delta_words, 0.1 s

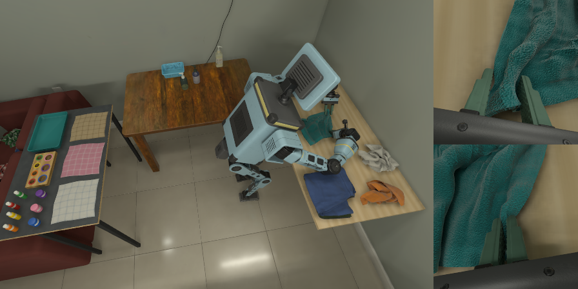R 802 1389 1012, -21 71 68, 95 -2 31, 5. L 828 1388 1191, -4 71 -70, -100 0 6, 32. Base. Camera 2207, -3 83 55, 100 4 0

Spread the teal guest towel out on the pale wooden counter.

R down 5 tipnear 1 close 1 L down 3 away 1 tipaway 0 close 1 B500500500
